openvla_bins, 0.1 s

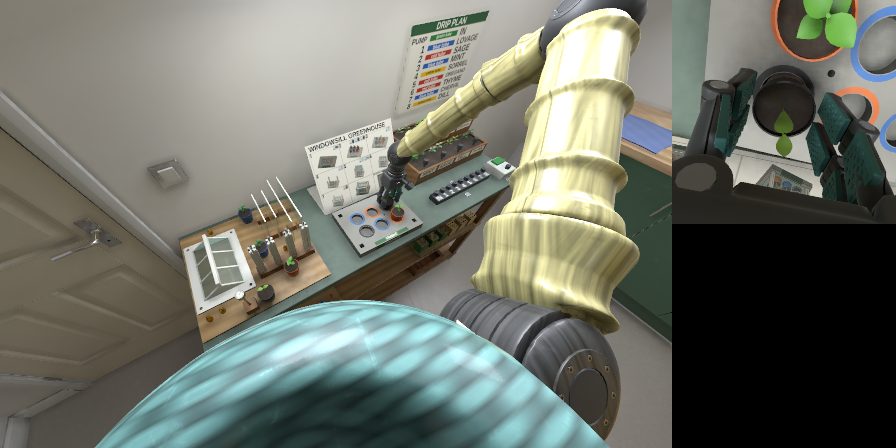R 222 -106 1001, 0 60 80, -88 39 -29, 58. Base. Head -25 53. Camera 1666, 0 -60 -80

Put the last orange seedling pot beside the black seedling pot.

128 120 118 128 128 128 131 128 128 128 128 128
